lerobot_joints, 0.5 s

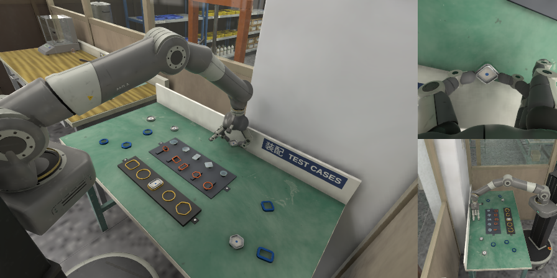R joints 33 67 4 59 -17 57 -125, 693 -376 48, 9 -1 -100, 19 98 0, 44, tips 0 -36 158, 30 108 170, 0 32 160, -30 108 170. Torso joints 827. Base. Camera -180 -493 685, 78 22 -58, 31 -95 6
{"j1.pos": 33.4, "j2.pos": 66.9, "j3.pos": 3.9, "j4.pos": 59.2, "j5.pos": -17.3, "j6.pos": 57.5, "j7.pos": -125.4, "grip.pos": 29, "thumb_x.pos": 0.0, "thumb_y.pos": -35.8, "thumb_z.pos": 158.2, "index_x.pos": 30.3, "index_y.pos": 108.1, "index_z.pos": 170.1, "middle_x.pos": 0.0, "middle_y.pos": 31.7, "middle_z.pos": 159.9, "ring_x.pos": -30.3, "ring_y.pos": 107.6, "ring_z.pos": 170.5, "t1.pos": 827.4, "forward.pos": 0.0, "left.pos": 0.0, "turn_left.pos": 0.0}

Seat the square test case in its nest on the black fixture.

{"j1.pos": 28.0, "j2.pos": 57.8, "j3.pos": -1.7, "j4.pos": 76.0, "j5.pos": -9.2, "j6.pos": 49.2, "j7.pos": -104.5, "grip.pos": 19, "thumb_x.pos": 0.0, "thumb_y.pos": -33.9, "thumb_z.pos": 157.3, "index_x.pos": 30.3, "index_y.pos": 113.8, "index_z.pos": 165.2, "middle_x.pos": 0.0, "middle_y.pos": 29.0, "middle_z.pos": 158.3, "ring_x.pos": -30.3, "ring_y.pos": 113.7, "ring_z.pos": 165.3, "t1.pos": 826.4, "forward.pos": 0.1, "left.pos": 0.0, "turn_left.pos": 0.0}
